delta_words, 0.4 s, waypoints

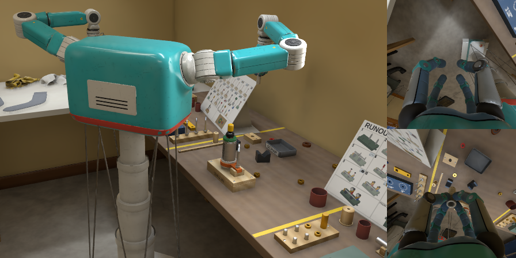R 299 424 1704, -7 100 5, 7 5 -100, 12, tips 0 -12 122, 12 0 123, 0 13 122, -13 0 123. L -461 443 1897, -1 100 1, 91 0 41, 32, tips 0 23 124, 23 0 123, 0 -23 123, -22 0 123. Base. Camera 771, 1 38 93, 100 -3 0

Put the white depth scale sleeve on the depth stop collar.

R right 1 tipaway 0 close 12t500513493i481498488m500482489r519498489 L right 2 down 1 away 2 tipaway 0 open 1t500500500i500500500m500499500r499500500 B443512398
